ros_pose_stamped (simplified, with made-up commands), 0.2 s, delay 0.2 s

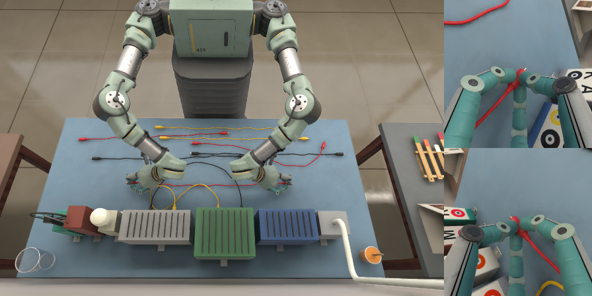R 546 -310 46, 1 -78 -63, 0 63 -78, 7, tips 0 -9 144, 13 4 146, -12 4 146. L 546 290 44, 0 78 -63, 0 63 78, 8, tips 0 10 145, 13 -4 145, -12 -4 146. Base. Camera 861 32 1007, -44 1 -90, 0 100 1
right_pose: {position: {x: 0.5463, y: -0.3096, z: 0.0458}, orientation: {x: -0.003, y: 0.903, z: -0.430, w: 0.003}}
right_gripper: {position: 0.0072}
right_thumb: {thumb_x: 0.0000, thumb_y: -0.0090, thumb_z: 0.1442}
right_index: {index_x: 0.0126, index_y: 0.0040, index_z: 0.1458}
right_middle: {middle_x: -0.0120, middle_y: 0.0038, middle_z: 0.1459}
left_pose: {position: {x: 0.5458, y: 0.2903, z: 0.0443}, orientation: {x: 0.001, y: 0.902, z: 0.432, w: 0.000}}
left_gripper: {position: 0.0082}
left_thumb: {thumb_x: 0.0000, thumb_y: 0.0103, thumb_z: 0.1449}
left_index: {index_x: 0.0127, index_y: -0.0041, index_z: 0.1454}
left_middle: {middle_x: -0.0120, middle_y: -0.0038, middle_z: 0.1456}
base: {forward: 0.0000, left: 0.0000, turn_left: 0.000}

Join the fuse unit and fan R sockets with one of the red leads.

right_pose: {position: {x: 0.5556, y: -0.3461, z: 0.0832}, orientation: {x: -0.132, y: 0.893, z: -0.426, w: 0.063}}
right_gripper: {position: 0.0000}
right_thumb: {thumb_x: 0.0000, thumb_y: -0.0080, thumb_z: 0.1442}
right_index: {index_x: 0.0008, index_y: 0.0005, index_z: 0.1401}
right_middle: {middle_x: 0.0010, middle_y: 0.0008, middle_z: 0.1399}
left_pose: {position: {x: 0.5551, y: 0.2203, z: 0.0828}, orientation: {x: 0.141, y: 0.890, z: 0.428, w: 0.069}}
left_gripper: {position: 0.0000}
left_thumb: {thumb_x: 0.0000, thumb_y: 0.0073, thumb_z: 0.1429}
left_index: {index_x: 0.0023, index_y: -0.0009, index_z: 0.1408}
left_middle: {middle_x: -0.0009, middle_y: -0.0006, middle_z: 0.1401}
base: {forward: -0.0001, left: 0.0000, turn_left: 0.000}
